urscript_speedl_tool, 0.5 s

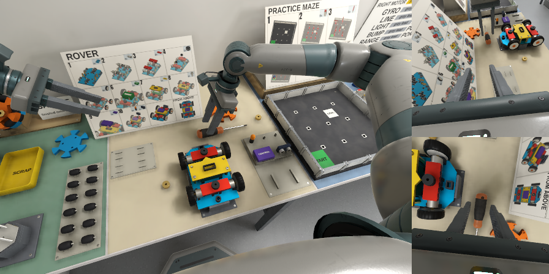R 10 531 449, -29 95 -8, -27 0 96, 48. L -323 398 413, 75 62 22, 28 0 -96, 46. Base. Camera 586, 0 80 60, 100 0 0

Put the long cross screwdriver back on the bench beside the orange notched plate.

speedl(in_tool([-0.016, 0.001, 0.047, 0.00, 0.00, 0.00]), a=5) # right
rq_move(158) # right
speedl(in_tool([0.000, 0.000, 0.000, 0.00, 0.00, 0.00]), a=5) # left
rq_move(164) # left
set_base([0.000, 0.000, 0.000])
